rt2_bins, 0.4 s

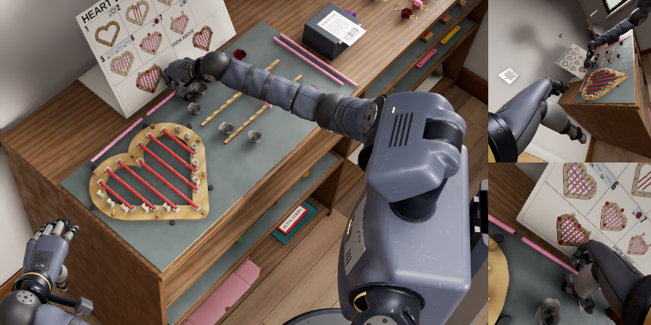R 568 -565 5, 5 -3 -100, 83 -55 6, 7, tips 17 31 106, 18 62 107, 6 43 75, -10 40 66, -21 39 60. L 660 71 247, -2 -40 -91, -5 91 -40, 96, tips 15 12 123, 21 -106 124, 4 -106 125, -13 -107 122, -28 -104 102. Camera 296 711 1621, 3 -56 -83, -99 -14 5

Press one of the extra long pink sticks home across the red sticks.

0 128 128 128 128 128 128 252 128 131 129 128 125 129 128 128 128 128 128 128 128 128 128 128 128 128 128 128 128 0 128 128 128 128 128 128 128 128 128 128 128 128 128 128 128
